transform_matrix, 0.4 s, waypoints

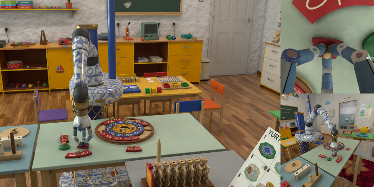R 556 -80 775, -1 0 -100, -63 -78 0, 8, tips 0 -12 146, 10 6 146, -11 6 146. Base. Camera 1974 -112 1480, -93 21 -31, 21 98 1
matrix: 0.781 -0.625 -0.006 0.556 -0.625 -0.781 0.004 -0.080 -0.007 0.000 -1.000 0.775; gripper: 0.008; thumb: 0.000 -0.012 0.146; index: 0.010 0.006 0.146; middle: -0.011 0.006 0.146
base: 0.000 0.000 0.000

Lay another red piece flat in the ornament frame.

matrix: 0.850 -0.527 -0.005 0.547 -0.527 -0.850 0.001 -0.057 -0.005 0.001 -1.000 0.815; gripper: 0.000; thumb: 0.000 -0.001 0.140; index: -0.006 -0.004 0.136; middle: 0.005 -0.003 0.137
